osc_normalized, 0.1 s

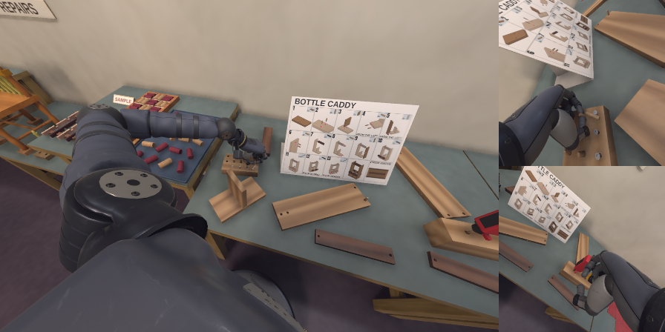R 467 -362 315, 0 0 -100, 87 49 0, 7, tips 18 31 106, 18 62 107, 7 44 74, -10 41 66, -21 39 60. L 472 321 29, 1 0 -100, -83 56 -1, 0, tips 18 -35 106, 19 -53 107, 7 -43 67, -10 -40 60, -21 -39 54. Base. Head 40 51. Camera 108 49 568, 48 41 -77, 64 -77 0

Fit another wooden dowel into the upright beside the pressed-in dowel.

[0.000, 0.000, 0.000, 0.000, 0.000, 0.000, 0.86, 0.000, 0.000, 0.000, 0.000, 0.000, 0.000, 0.000, 0.000, 0.000, 0.000, 0.000, 0.000, 0.000, 0.000, 0.000, -0.001, 0.004, 0.006, 0.000, 0.000, 0.000, 0.99, 0.000, 0.000, 0.000, 0.000, 0.000, 0.000, 0.000, 0.000, 0.000, 0.000, 0.000, 0.000, 0.000, 0.000, 0.000, 0.000, 0.000, 0.000, 0.000, 0.000]
